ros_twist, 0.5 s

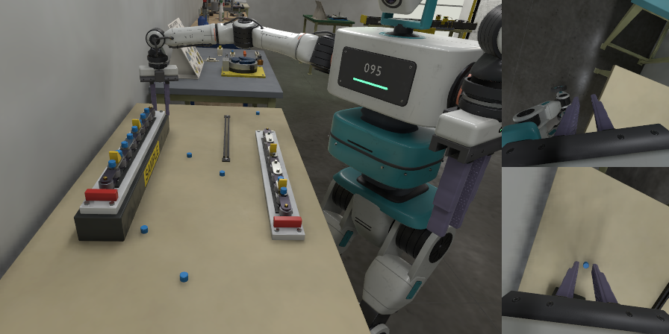R 406 -689 36, 0 0 -100, -97 26 1, 31. L 354 340 187, 0 0 -100, 100 0 0, 29. Base. Camera 832 528 479, -50 -73 -46, -84 54 5

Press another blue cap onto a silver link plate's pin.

right_twist: {linear: {x: -0.003, y: 0.002, z: -0.038}, angular: {x: 0.00, y: 0.00, z: 0.00}}
right_gripper: {position: 0.031}
left_twist: {linear: {x: 0.000, y: 0.000, z: 0.000}, angular: {x: 0.00, y: 0.00, z: 0.00}}
left_gripper: {position: 0.029}
cmd_vel: {linear: {x: 0.000, y: 0.000}, angular: {z: 0.000}}
